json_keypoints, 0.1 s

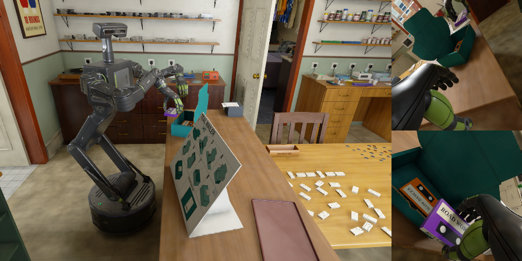R 462 -82 1023, 3 -21 -98, 99 12 1, 65, tips 15 8 124, 21 88 126, 4 87 126, -12 85 122, -28 85 109. L 368 324 981, 13 -22 -97, -51 82 -25, 72, tips 15 -3 124, 21 -90 125, 4 -90 125, -13 -91 122, -27 -92 108. Base. Camera 927 -1284 1538, -23 87 -44, 96 27 3
{"right": {"points": [457.8, -56.5, 1140.2, 419.7, -86.9, 1022.7, 503.5, -76.4, 1023.2], "thumb": [15.5, 8.0, 124.4], "index": [20.8, 88.1, 125.8], "middle": [3.9, 87.0, 125.5], "ring": [-12.3, 84.9, 121.6], "little": [-27.6, 85.1, 109.2]}, "left": {"points": [353.1, 349.8, 1097.2, 344.7, 361.7, 969.5, 391.8, 286.1, 992.5], "thumb": [15.1, -3.1, 124.5], "index": [21.1, -90.2, 125.4], "middle": [3.7, -90.0, 124.8], "ring": [-12.9, -90.5, 121.6], "little": [-27.3, -92.2, 108.1]}, "base": [0.0, 0.0, 0.000]}

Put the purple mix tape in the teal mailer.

{"right": {"points": [493.5, -15.1, 1132.1, 461.0, -43.1, 1014.7, 530.7, -38.0, 1015.0], "thumb": [14.4, 21.3, 123.5], "index": [20.7, 83.0, 125.9], "middle": [3.8, 80.7, 124.5], "ring": [-12.0, 82.1, 121.6]}, "left": {"points": [352.9, 349.5, 1098.0, 344.7, 361.5, 970.3, 391.8, 285.8, 993.3], "thumb": [15.1, -2.8, 124.5], "index": [21.1, -90.4, 125.4], "middle": [3.7, -89.9, 124.8], "ring": [-12.8, -90.3, 121.6], "little": [-27.4, -91.5, 108.1]}, "base": [0.1, -0.1, 0.000]}
